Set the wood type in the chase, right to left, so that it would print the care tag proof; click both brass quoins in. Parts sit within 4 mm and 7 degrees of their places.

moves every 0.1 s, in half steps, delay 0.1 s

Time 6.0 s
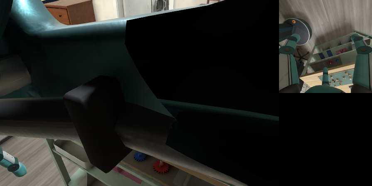C534 R424573291500600500492500600148t500416653i573542653m427542653e472503266

hold
R502500502
R505504510502504500500
R512510525504510502500
R521516542506516502500
R532522556508522503500
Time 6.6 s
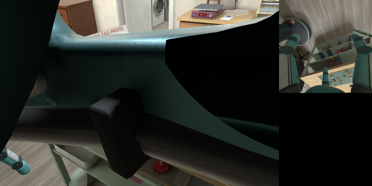C534 R426574294499600501495499600148t500416653i573542653m427542653e474506267

R543526571510528503500
R556530582512534505500
R570532593514540505500
R585536596516546505500
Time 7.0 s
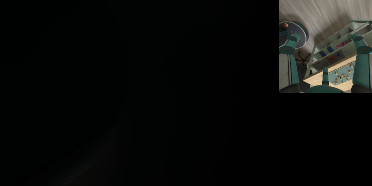C534 R435579309498600509516492598148t500416653i573542653m427542653e482513272

R601536599516550507500
R620536595518554507500
R636534590518558507500
R649532579520560507500
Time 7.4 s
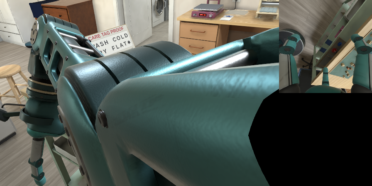C534 R456587330499598520551483584148t500416653i573542653m427542653e498526276

R660526565520562507500
R667522550520564507500
R672516532519566509500
R673510514519566509500
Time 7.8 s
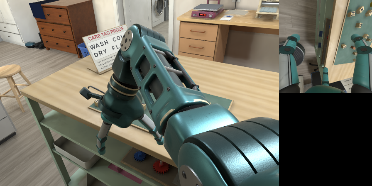C534 R491593345506594532585478549148t500416653i573542653m427542653e519542272

R671504496519564509500
R664498480522562508500
R653492467522560508500
R639486456520556507500
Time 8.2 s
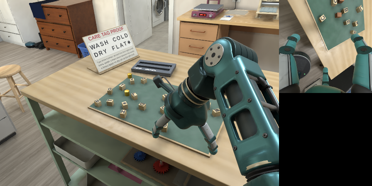C534 R529594345516590540598482500148t500416653i573542653m427542653e535555258

R626482447518552507500
R610482442518550507500
R594480441518544507500
R578478443516538505500
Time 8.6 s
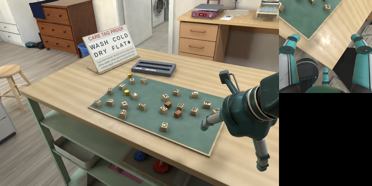C534 R557590334527586544591492459148t500416653i573542653m427542653e542562242

R566478447514534505500
R551482454512528503500
R539484463510522503500
R526488472506516502500
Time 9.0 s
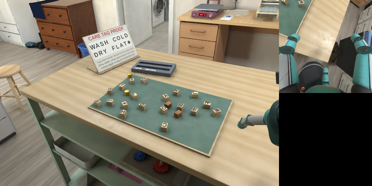C534 R572585322535582545578502437148t500416653i573542653m427542653e542566230

R517492481504510500500
hold
R502500498
hold
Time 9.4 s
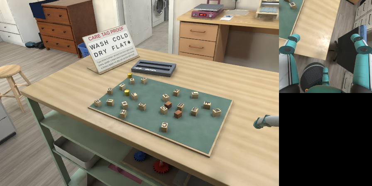C534 R576583318538581545572505431148t500416653i573542653m427542653e542567226

hold
B500500501
B500500507
B500500519
R498500500 B500500532
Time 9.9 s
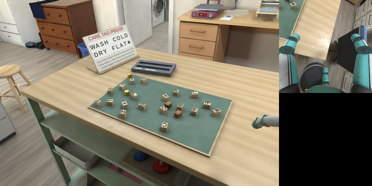C534 R575583318537581546573505432148t500416653i573542653m427542653e541567226

B500500543
R496500501 B500500553
B500500562
B500500569
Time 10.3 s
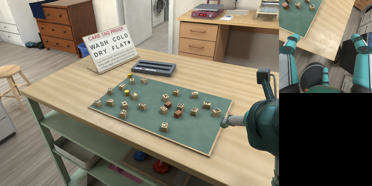C534 R556583323530581550582505443148t500416653i573542653m427542653e537567227

B500500574
B500500576
B500500577
B500500576
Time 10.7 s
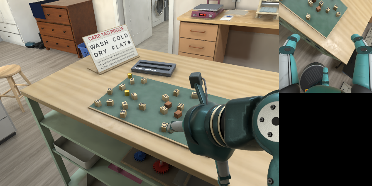C534 R527583324519581556593505463148t500416653i573542653m427542653e529567226

B500500572
B500500566
B500500559
B500500550
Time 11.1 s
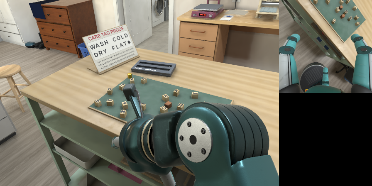C534 R499583319506581559598505483148t500416653i573542653m427542653e522567224

B500500540
B500500528
R503500500 B500500515
R504500501 B501500505
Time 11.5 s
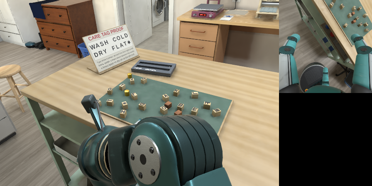C534 R485583314500581559600505494148t500416653i573542653m427542653e518567222

B505500500
B511500499
B518500499
B525500500
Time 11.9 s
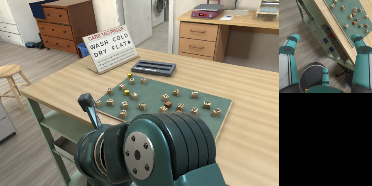C534 R484583316499581559600505494148t500416653i573542653m427542653e516567223

B531500500
B537500500
B542500500
B547500501
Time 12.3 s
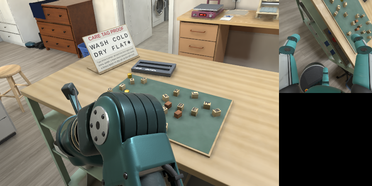C534 R473583326500581559600505494148t500416653i573542653m427542653e507567232

B552500501
B556500501
B560500501
B564500501
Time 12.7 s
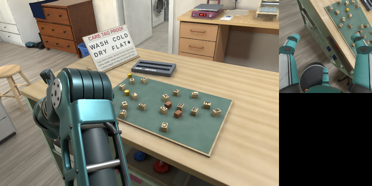C534 R457583342499581559600505494148t500416653i573542653m427542653e492567248

B567500501
B569500501
B572500501
B573500501
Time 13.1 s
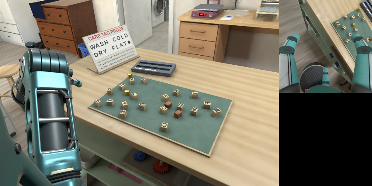C534 R435583363499581559600505495148t500416653i573542653m427542653e471567268

B573500501
B573500501
B573500501
B572500501
